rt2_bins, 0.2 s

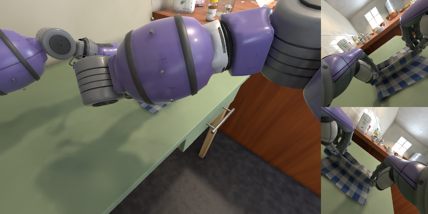R 546 50 863, 32 -20 -93, 79 -49 38, 0, tips 16 44 122, 21 57 125, 4 54 124, -12 51 122. L 641 161 866, 27 -26 -93, -67 64 -37, 0, tips 16 -44 122, 22 -57 126, 4 -54 123, -13 -51 122. Base. Head 6 46. Camera 208 8 1148, 69 7 -72, 10 -100 0

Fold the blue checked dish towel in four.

0 128 128 128 128 128 128 255 128 128 128 128 128 128 128 128 128 128 128 128 128 128 128 128 128 128 255 128 128 128 128 128 128 128 128 128 128 128 128 128 128 128 128 128
